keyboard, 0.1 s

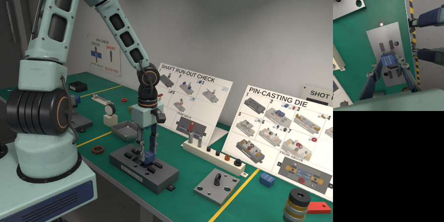R -44 512 764, 1 100 0, -65 0 -76, 43. Base. Camera 601, 2 42 91, 100 -5 0

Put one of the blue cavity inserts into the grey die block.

> f4 s2 x12
